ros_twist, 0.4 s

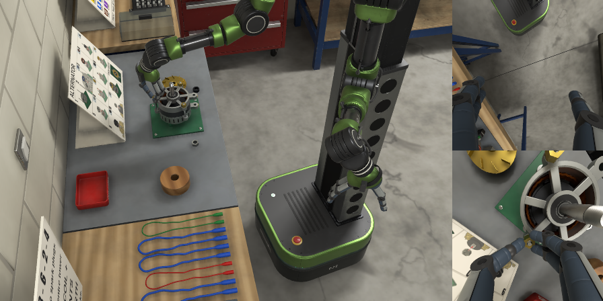R 609 -291 135, -4 5 -100, -62 78 6, 7, tips 0 -12 145, 12 12 146, -12 12 146. L 199 481 256, 0 0 -100, -81 59 0, 126, tips 0 75 145, 12 -74 147, -12 -74 147. Base. Camera 798 1129 1439, -20 -62 -76, -94 34 -3

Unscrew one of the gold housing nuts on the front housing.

right_twist: {linear: {x: 0.001, y: 0.003, z: -0.001}, angular: {x: -0.02, y: 0.00, z: 1.09}}
right_gripper: {position: 0.000}
right_thumb: {thumb_x: 0.000, thumb_y: -0.023, thumb_z: 0.009}
right_index: {index_x: 0.000, index_y: 0.013, index_z: 0.004}
right_middle: {middle_x: 0.000, middle_y: 0.016, middle_z: 0.007}
left_twist: {linear: {x: 0.000, y: 0.000, z: 0.000}, angular: {x: 0.00, y: 0.00, z: 0.00}}
left_gripper: {position: 0.126}
left_thumb: {thumb_x: 0.000, thumb_y: 0.000, thumb_z: 0.000}
left_index: {index_x: 0.000, index_y: 0.000, index_z: 0.000}
left_middle: {middle_x: 0.000, middle_y: 0.000, middle_z: 0.000}
cmd_vel: {linear: {x: 0.000, y: 0.000}, angular: {z: 0.000}}
